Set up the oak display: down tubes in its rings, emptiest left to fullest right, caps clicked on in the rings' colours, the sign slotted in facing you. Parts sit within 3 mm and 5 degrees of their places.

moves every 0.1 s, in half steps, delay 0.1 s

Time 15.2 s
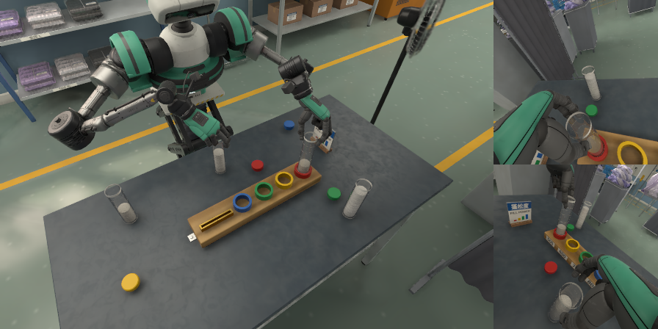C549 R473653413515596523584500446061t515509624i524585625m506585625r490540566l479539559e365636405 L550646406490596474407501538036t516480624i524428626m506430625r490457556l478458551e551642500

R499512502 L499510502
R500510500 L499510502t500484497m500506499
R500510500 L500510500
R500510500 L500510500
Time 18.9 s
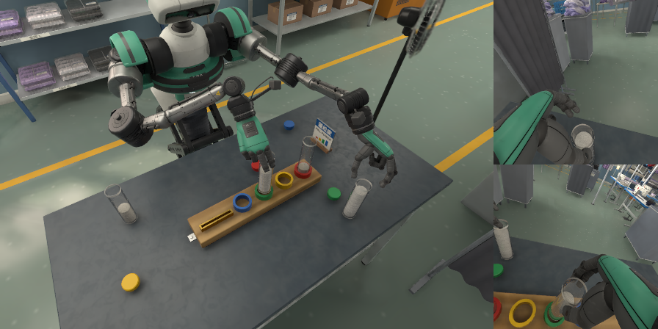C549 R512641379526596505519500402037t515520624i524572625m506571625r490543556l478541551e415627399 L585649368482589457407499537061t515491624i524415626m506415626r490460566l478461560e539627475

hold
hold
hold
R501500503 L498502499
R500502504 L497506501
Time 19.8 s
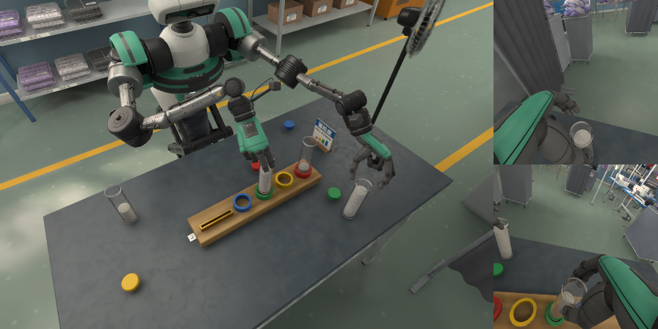C549 R512643380526596505519500402037t515520624i524572625m506571625r490543556l478541551e414627399 L584651368483589457407499537061t515491624i524415626m506415626r490460566l478461560e539628476

R500510500 L498510499
R500510500 L498510499
R500508500501500498500 L499510502
R498508499 L499512502
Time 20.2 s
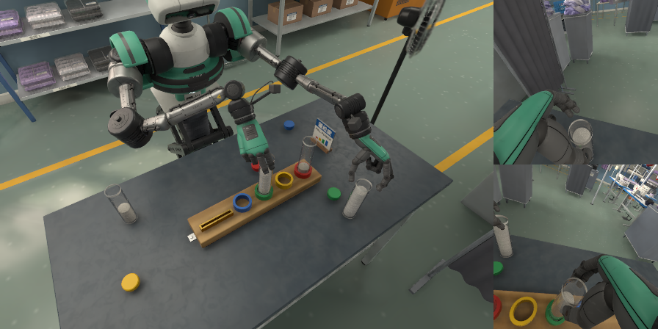C549 R512645380527596505519500402037t515520624i524572625m506571625r490543556l478541551e414629399 L584653368483589457407499537061t515491624i524415626m506415626r490460566l478461560e539629476

R498508499 L500510500
R498508499 L500510500
R498510499503500499500 L500512500
R498510499 L500512500
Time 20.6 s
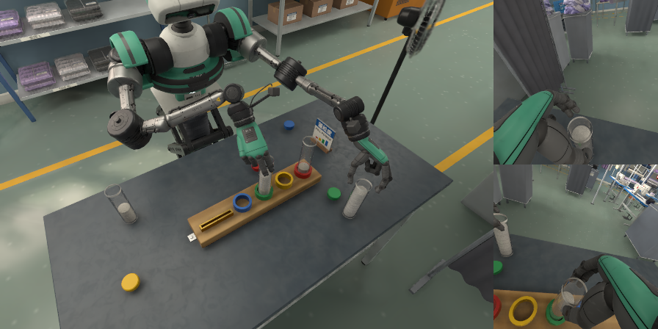C549 R512647379527596505519500402037t515520624i524572625m506571625r490543556l478541551e413630400 L584656368483589457407499537061t515491624i524415626m506415626r490460566l478461560e539631476

R498510499
R499510502 L499502502
R499508502
hold
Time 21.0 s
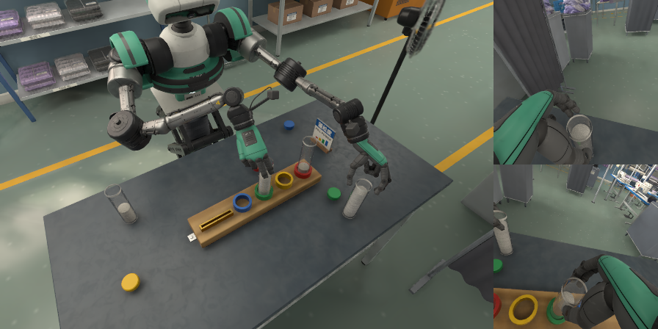C549 R511649379528596506519501402037t515520624i524572625m506571625r490543556l478541551e413631400 L584657368483589457407499537061t515491624i524415626m506415626r490460566l478461560e539632476

hold
hold
R500502500500502500500t501508499i499496499m500496499 L501504498t500494500i500504500m500506500
R500500500500504500500t499500500i500500501m500500501 L501506498t500489500i500509500m500511500
Rt500499500i500501500m500501500 L500504500t500488500i500511500m500512500
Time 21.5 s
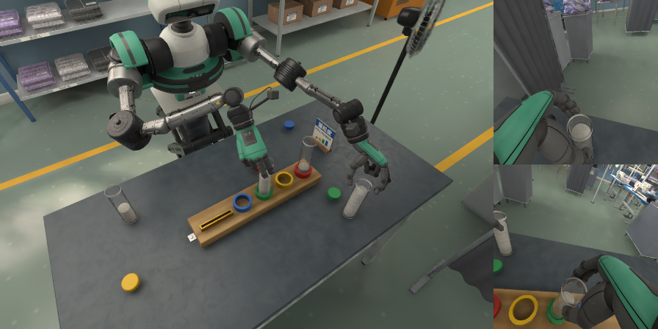C549 R511649379528596506518501402038t515519625i524572625m506571625r490543556l478541551e412631400 L584658368483589457407499537056t515489624i524417626m506418626r490460566l478461560e539632477

Rt500499500i500502500m500502500 Lt500489500i500512499m500512499
Rt500499500m500502500 Lt500496500i500507499m500506499
R500496500t500498500i500503500m500503500 L500500500t500499499i500502499m500501499
R500476500t500492500i500508500m500509500r500498504l500500502 Lt501492498i499503499m500502499r500500498l501500498
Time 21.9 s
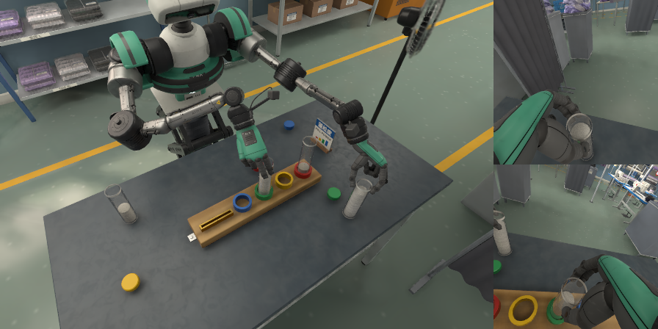C549 R511649379528596506517501402042t515517625i524574625m506574626r490543556l478541551e413631400 L584658368483589457407499537039t515482625i524427625m506428626r490460566l478461560e539632477

R497454501t500491500i500510500m500511500r500499504l500499503 Lt501485497i499506499m500505498r500500497
R482448498500504500500t500494500r500498507l501498506 Lt501484497i499507499m500507498l501500497
R462454493500510500500 L497496501t501484497i499509499m500508498r500500497
R432466488500516500500r500500503l500500503e455486489 L493484500r500500497l501500497
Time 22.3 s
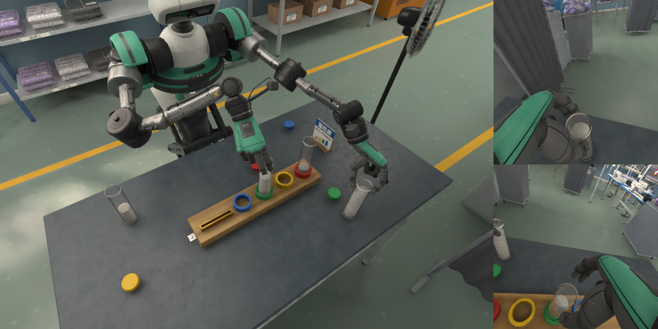C549 R509641379528596505515501401060t515509625i524584626m506584626r490541561l478540555e413628399 L584659368483589457407499537037t515480624i524427625m506428625r490460563l479461557e539632476

R405478483500518500500r500500502l500500502 L487470499
R390486481500520500500r500500502l500500502 L461466495r500500497l500500498e507496504
R386494483501520503500l501499502 L434470492500498500500l500500498e504508505
R386496483501520503500r500500502 L415474489500496500500e496514500
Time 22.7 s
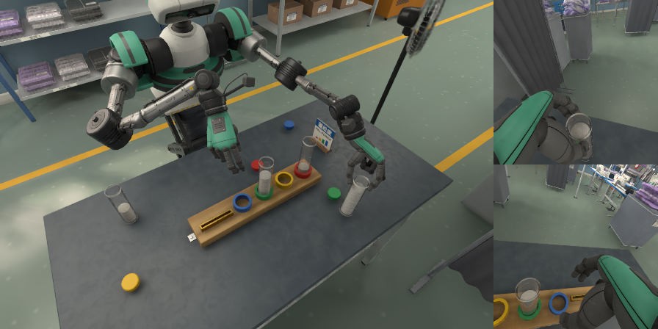C549 R489636375529596501502500400061t515509625i524584625m506585626r490541565l478539558e400627397 L578653367483589457407500536037t515480624i524427626m506428625r490460560l479461554e539631477

R387496481500522500500r500499501 L404472487499496502500r500499498l500499498
R387498481500522500500 L397476488499496502500
R387498481502522501500e406494519 L397478488500496500500
R387498481502520501500e404488525 L399478489r500499498l500499499
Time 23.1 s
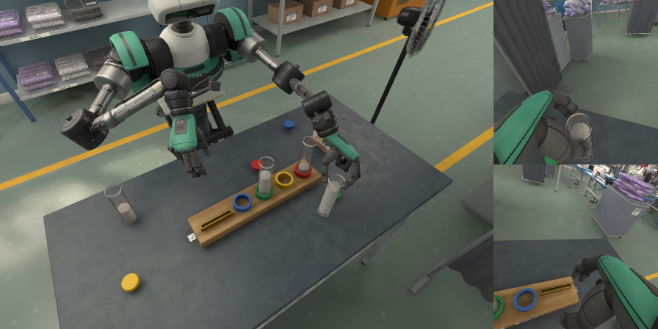C549 R465635371529596496486500401061t515509625i524584625m506585626r490540566l479539559e381629398 L558648365484588456406500533037t515480624i524428626m506428625r490459558l479460552e537634476

R387498481499520502500e404486532 L398476490502498501500
R387498481499520502500e409484540 L397478492502496501500
R390496481502522501500e407476548 L397476495500496500500r500498499l500499499
R388498482502522501500 L397480499500496500500
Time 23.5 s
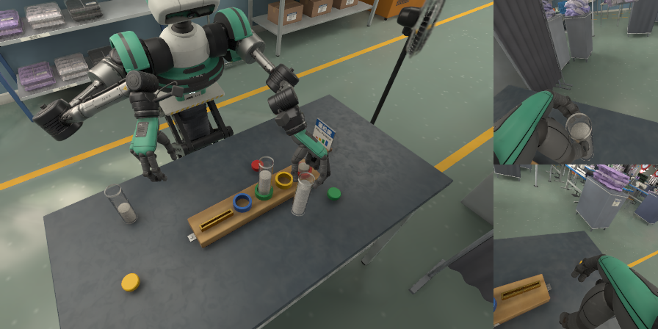C549 R441635367528596492471500404061t515509625i524584625m506585626r490540566l479539559e360626405 L536643363486589456405500530037t515480624i524428626m506428625r490459556l478459551e532634471

R388500482500520500500 L399482508500496500500
R388504482499520502500 L398484516
R390510483499520502500 L401488523502496501500
R399526484500520500500 L404492530e473502486
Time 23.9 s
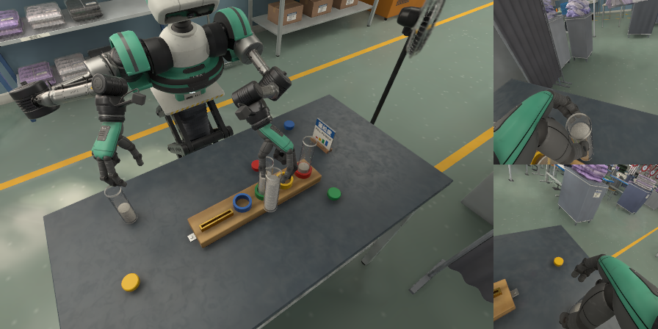C549 R417636363526596487457500410061t515509625i524584625m506585626r490540566l479539559e341617419 L514640365487588455404500527037t515480624i524428626m506428625r490457556l478458551e524635466

R414544487500520500500 L412498532499496502500e485496490
R444552491502516501500 L434508527e498494496
R473550497502512501500 L460516520502498501500e503492499
R494532499 L482516510e504496500
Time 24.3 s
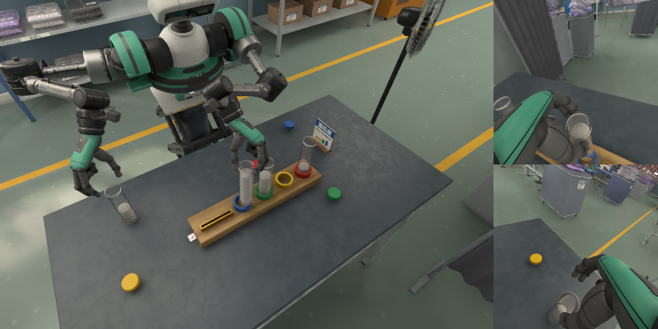C549 R401645361525596484446500416061t515509625i524584625m506585626r490540566l479539559e331607434 L498640371488588454403500525037t515480624i524428626m506428625r490457556l478458551e521634464

R500510500
hold
hold
hold
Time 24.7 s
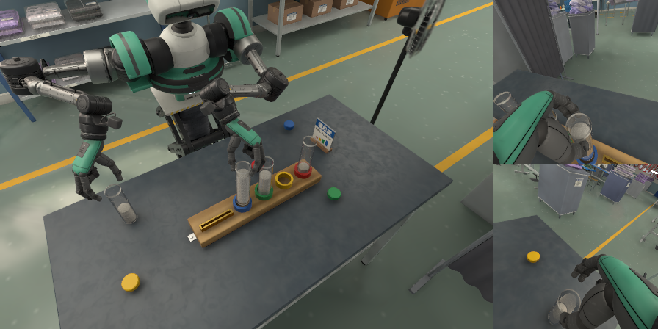C549 R401648361524596484444500417061t515509625i524584625m506585626r490540566l479539559e331607435 L496642371488589455403499524037t515480624i524428626m506428625r490457556l478458551e521634464

hold
R499502502 L500500500
R498506503 L500504500
R499508506 L497506501
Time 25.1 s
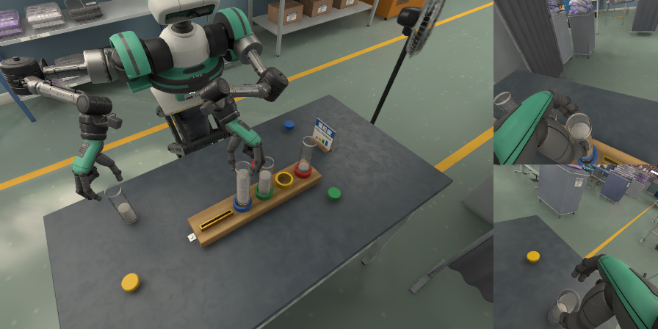C549 R400648361524596484444500417061t515509625i524584625m506585626r490540566l479539559e331607435 L496642371488589455403499524037t515480624i524428626m506428625r490457556l478458551e521634464

R499508506 L496506502
R499510506 L496508502
R498510503 L499508502
R499510502 L502508501
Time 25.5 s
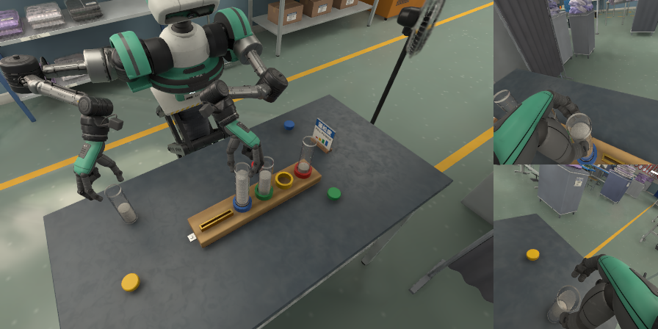C549 R400650362524596484444500417061t515509625i524584625m506585626r490540566l479539559e330606436 L496644372488589455403499524037t515480624i524428626m506428625r490457556l478458551e521635464

R500512500 L502508501
R500512500 L500510500
R500510500 L500508500
R500510500 L500508500
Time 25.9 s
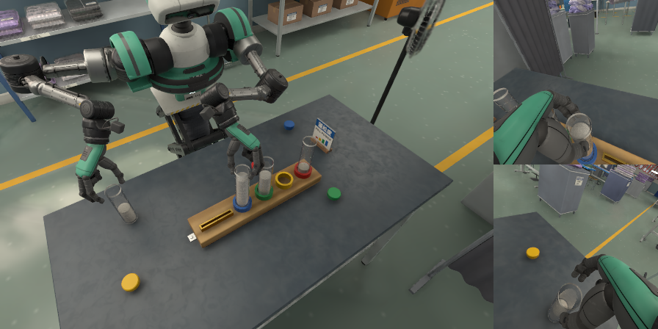C549 R400653362524596484444500417061t515509625i524584625m506585626r490540566l479539559e330606436 L496646372488589455403499524037t515480624i524428626m506428625r490457556l478458551e521636465

R502510501 L500508500
R502510501 L500508500
R500510500 L502508501
R499512502 L501508503
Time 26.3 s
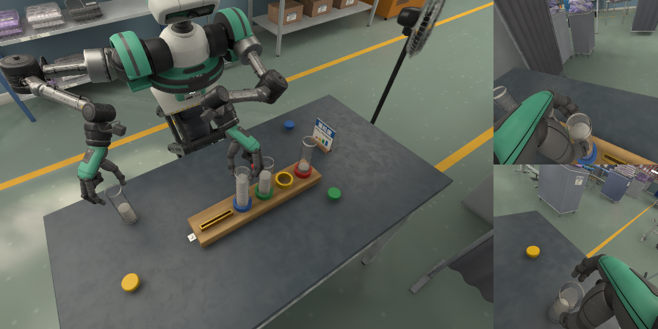C549 R400655362524596484444500417061t515509625i524584625m506585626r490540566l479539559e330606436 L496647371488589455403499524037t515480624i524428626m506428625r490457556l478458551e521637465

R499510502 L499508502
L500510500
L500510500
hold
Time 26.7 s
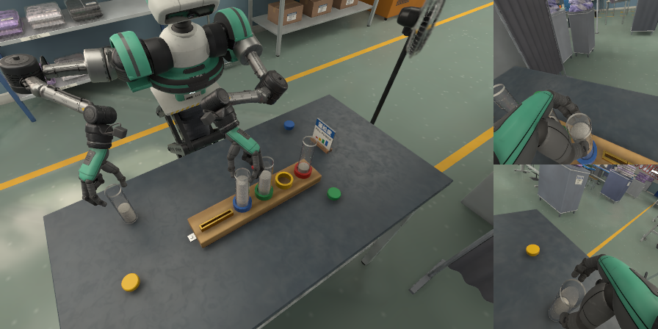C549 R400657362524596484444500417061t515509625i524584625m506585626r490540566l479539559e330606436 L496649372488588455403499524037t515480624i524428626m506429625r490457556l478458551e521638466

hold
hold
R501504498t500503500i500497500m500497500 L502504501500502500500t501489498i499506499m500505499
R503506499t500508500i500491500m500491500 L502502501500504500500t500497500i500502500m500501500
Rt500511500i500488500m500488500 L500502500502504501500t500501500i500499500m500499500
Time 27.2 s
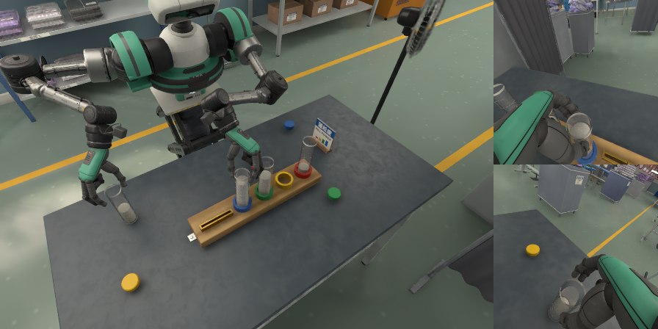C549 R400657362524596484444500417060t515509625i524584625m506584626r490540566l479539559e330606436 L496649372488588455403500525037t516480624i524427626m506429625r490457556l478458551e522639466

Rt500511500i500488500m500488500 L500502500t499501500i500498500m500498500
R500500500t500510500i500494500m500494500 Lt499501500i500498500m500498500
Rt500499500i499499500 L500498500t499502500i500497500m500497500
Rt500505499i499497499m500498499 L500478500t499506500i500493500m500493500r500501502l500501501
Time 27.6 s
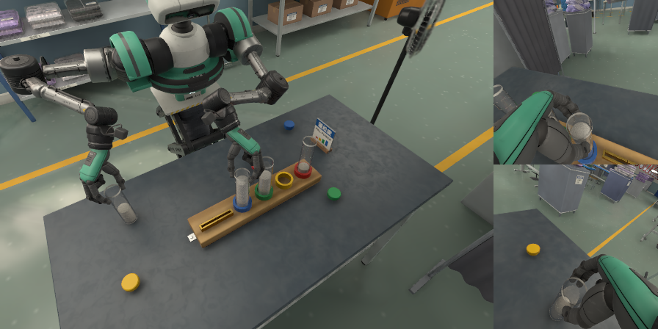C549 R400658362524596484444500417039t515518625i524572626m506572626r490540566l479539559e330606436 L496650372487588455404499527041t516482624i524425626m506427625r490457556l478458551e522639466

Rt501511498i499494499m500495498r500500497l500500498 L503458499t500511500i500489500m500488500r500502504l500502504
Rt501517496i499492498m500493497l501500497 L514450500501502498500t500509500r500501503l501503504e514462497
R500496500r500500497 L532456501501504498500t500505500r500501506l501501505e532456506
R505484503t501517496i499490498m500492498r500500497l501501497 L565460505501506498500t500501500e545466519
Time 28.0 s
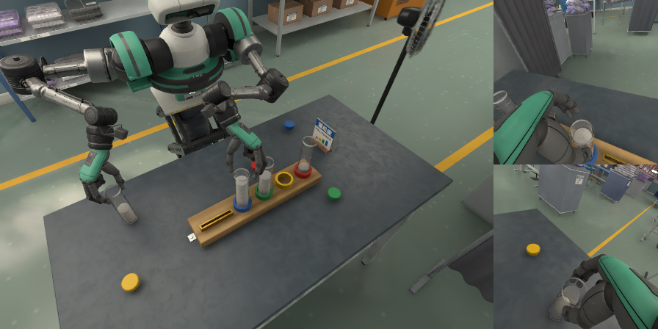C549 R400658362524596484444500417037t515519625i524572625m506572625r490540564l479539558e330606436 L497643372487589456404499527061t515492624i524415626m506416625r490459559l478460554e523634465

R515470507498496499500r500500497 L590468507503508499500l500500503e552482530
R539468517498488499500r500500497l500500498 L605478509503510499500r500500502
R565474529500482500500r500500497l500500498 L610492512503510499500r500500502l500500502
R581478536500476500500 L611506515501510498500
